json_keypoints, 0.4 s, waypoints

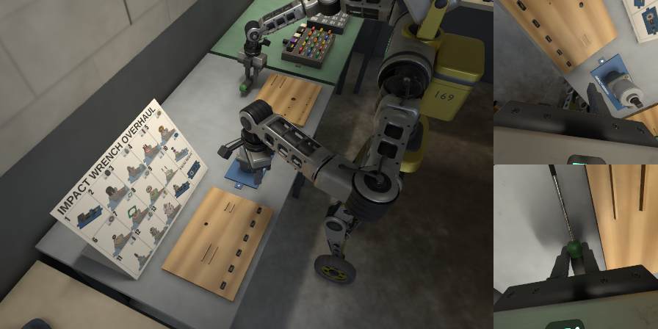R 582 -117 40, 0 6 -100, -100 9 1, 24. L 330 430 190, 0 0 -100, 64 -76 0, 46. Base. Camera 126 927 911, 26 -56 -79, -91 -42 0
{"right": {"points": [582.2, -123.7, 160.2, 603.9, -118.6, 40.3, 560.4, -114.6, 40.5]}, "left": {"points": [330.3, 429.3, 309.8, 351.3, 404.6, 189.7, 309.1, 454.7, 189.9]}, "base": [0.0, 0.0, 0.000]}

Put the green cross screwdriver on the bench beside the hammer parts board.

{"right": {"points": [581.8, -122.9, 152.6, 591.8, -116.6, 32.7, 571.9, -114.8, 32.8]}, "left": {"points": [329.5, 430.1, 310.2, 351.2, 404.4, 190.4, 309.3, 454.8, 190.0]}, "base": [-0.4, 0.1, 0.001]}
